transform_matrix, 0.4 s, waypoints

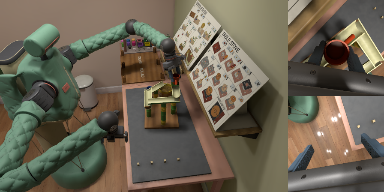R 544 -450 274, -4 27 -96, 100 4 -3, 110. L 868 -21 341, 26 -29 -92, -74 -67 0, 47. Camera 769 -1113 1155, -7 75 -66, 100 6 -4
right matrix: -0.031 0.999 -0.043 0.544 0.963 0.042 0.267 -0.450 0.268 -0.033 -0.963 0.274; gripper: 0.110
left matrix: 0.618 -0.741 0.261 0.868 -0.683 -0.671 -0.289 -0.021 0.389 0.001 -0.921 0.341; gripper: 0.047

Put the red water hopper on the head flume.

right matrix: -0.031 0.999 -0.043 0.543 0.963 0.042 0.267 -0.450 0.269 -0.033 -0.963 0.274
left matrix: 0.619 -0.741 0.261 0.869 -0.683 -0.672 -0.288 -0.022 0.388 0.000 -0.921 0.326; gripper: 0.038
